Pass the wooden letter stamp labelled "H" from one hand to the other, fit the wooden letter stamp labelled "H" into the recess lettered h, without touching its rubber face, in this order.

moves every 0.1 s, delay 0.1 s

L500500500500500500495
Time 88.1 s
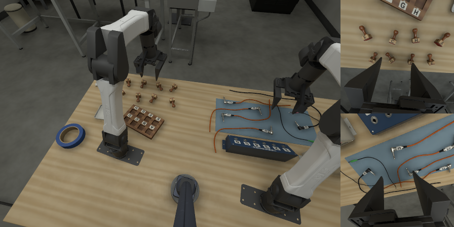C556 R616630341500600500406499534075 L476630390501600500406501533075

L496501498502498500500
L491503495505495500495
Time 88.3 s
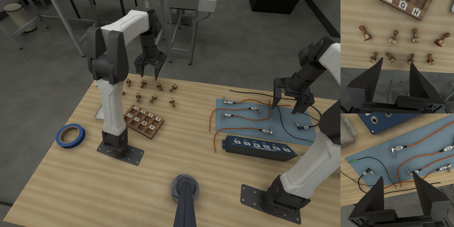C556 R616630341499600500406499534075 L476630390501600500406501533070

L485505492509491500500
L481507489512487500495
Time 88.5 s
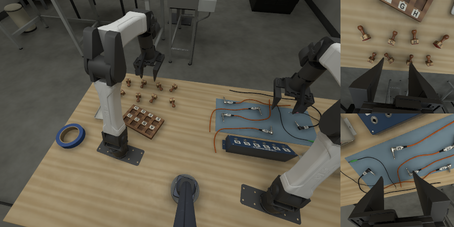C556 R616630341499600500406499534075 L474631389501600504404500529065

L478511486514485500500
L476516484514484500495
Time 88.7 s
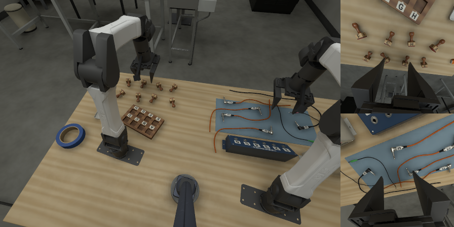C556 R616630341499600500406499534075 L470632387500599512402498521060

L476522485513485500500
L479528487512486500495
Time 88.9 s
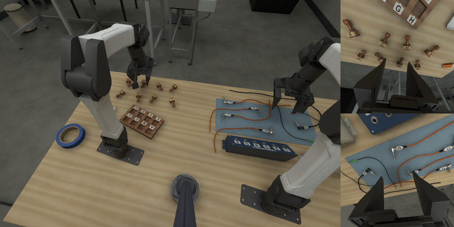C556 R616630341499600500406499534075 L467635385499598519401497513055

L483530492510489499500
L489530497507492499500
